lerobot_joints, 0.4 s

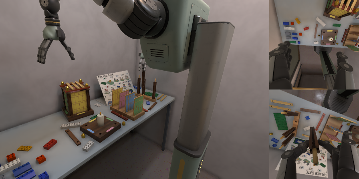R joints 113 66 -119 107 -78 9 17, 472 -392 362, -2 4 -100, -38 92 5, 16, tips 0 -19 143, 23 86 142, 0 14 145, -23 78 145. L joints 140 46 -136 109 -73 28 -126, 503 311 498, 1 0 -100, 0 -100 0, 126, tips 0 76 145, 23 -74 147, 0 -74 147, -23 -74 147. Torso joints 917. Base. Camera -227 610 604, 58 -74 -34, -77 -63 4
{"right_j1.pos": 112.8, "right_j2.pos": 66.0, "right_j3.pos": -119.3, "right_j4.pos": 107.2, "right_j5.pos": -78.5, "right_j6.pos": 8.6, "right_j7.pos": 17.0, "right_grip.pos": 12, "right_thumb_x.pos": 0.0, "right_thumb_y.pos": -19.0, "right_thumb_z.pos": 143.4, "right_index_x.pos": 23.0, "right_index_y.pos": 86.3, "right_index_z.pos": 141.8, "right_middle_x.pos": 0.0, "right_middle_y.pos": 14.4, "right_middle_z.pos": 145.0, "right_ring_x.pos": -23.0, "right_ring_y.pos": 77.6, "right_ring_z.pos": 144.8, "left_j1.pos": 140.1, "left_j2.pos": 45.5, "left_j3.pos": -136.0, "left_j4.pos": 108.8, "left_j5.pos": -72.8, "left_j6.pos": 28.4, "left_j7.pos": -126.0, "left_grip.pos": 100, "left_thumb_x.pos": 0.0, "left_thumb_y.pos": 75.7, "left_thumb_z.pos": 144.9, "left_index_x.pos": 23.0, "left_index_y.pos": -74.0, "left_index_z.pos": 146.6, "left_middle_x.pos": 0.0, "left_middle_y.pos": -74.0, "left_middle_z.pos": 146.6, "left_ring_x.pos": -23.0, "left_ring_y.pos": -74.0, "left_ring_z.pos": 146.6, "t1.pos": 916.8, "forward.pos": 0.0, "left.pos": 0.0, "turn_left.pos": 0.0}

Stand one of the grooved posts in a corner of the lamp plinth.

{"right_j1.pos": 119.9, "right_j2.pos": 56.8, "right_j3.pos": -121.8, "right_j4.pos": 117.9, "right_j5.pos": -76.4, "right_j6.pos": 13.7, "right_j7.pos": 21.4, "right_grip.pos": 1, "right_thumb_x.pos": 0.0, "right_thumb_y.pos": 3.0, "right_thumb_z.pos": 133.4, "right_index_x.pos": 23.0, "right_index_y.pos": 88.3, "right_index_z.pos": 140.8, "right_middle_x.pos": 0.0, "right_middle_y.pos": -19.6, "right_middle_z.pos": 125.0, "right_ring_x.pos": -23.0, "right_ring_y.pos": 76.6, "right_ring_z.pos": 145.8, "left_j1.pos": 140.3, "left_j2.pos": 45.6, "left_j3.pos": -136.0, "left_j4.pos": 108.8, "left_j5.pos": -72.9, "left_j6.pos": 28.6, "left_j7.pos": -126.1, "left_grip.pos": 100, "left_thumb_x.pos": 0.0, "left_thumb_y.pos": 75.7, "left_thumb_z.pos": 144.9, "left_index_x.pos": 23.0, "left_index_y.pos": -74.0, "left_index_z.pos": 146.6, "left_middle_x.pos": 0.0, "left_middle_y.pos": -74.0, "left_middle_z.pos": 146.6, "left_ring_x.pos": -23.0, "left_ring_y.pos": -74.0, "left_ring_z.pos": 146.6, "t1.pos": 914.9, "forward.pos": -0.1, "left.pos": -0.2, "turn_left.pos": 0.0}
